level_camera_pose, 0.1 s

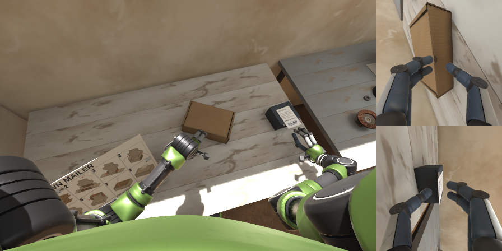R 523 820 359, -39 13 91, -10 -99 10, 29, tips 0 -24 145, 12 22 147, -12 23 146. L 60 808 331, 44 62 65, -35 79 -51, 25, tips 0 21 145, 12 -20 146, -12 -21 146. Base. Camera 902, 0 90 44, 100 0 0
R631705340461513591490401510029t500500500i500500500m500500500 L515702333544562565465579449025t500500500i500500500m500500500 B500500500

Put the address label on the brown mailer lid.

R636706340465514593495401513030t500499500i500501500 L515702333544562565466579449025t500501500
